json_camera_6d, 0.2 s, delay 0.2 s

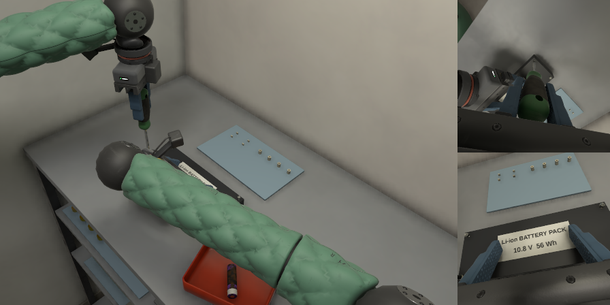R -86 53 898, 51 14 85, 71 49 -51, 100. L -183 -92 850, -3 74 67, 21 -65 73, 32. Base. Camera 698, 4 -74 -67
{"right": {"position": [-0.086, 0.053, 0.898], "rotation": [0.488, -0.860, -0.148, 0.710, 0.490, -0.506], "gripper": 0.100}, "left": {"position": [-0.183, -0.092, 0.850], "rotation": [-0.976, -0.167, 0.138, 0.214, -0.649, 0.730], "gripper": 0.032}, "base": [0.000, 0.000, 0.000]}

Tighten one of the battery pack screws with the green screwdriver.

{"right": {"position": [-0.085, 0.057, 0.902], "rotation": [0.494, -0.858, -0.142, 0.709, 0.492, -0.505], "gripper": 0.100}, "left": {"position": [-0.184, -0.090, 0.857], "rotation": [-0.446, -0.609, 0.656, 0.894, -0.275, 0.353], "gripper": 0.000}, "base": [0.000, 0.000, 0.000]}
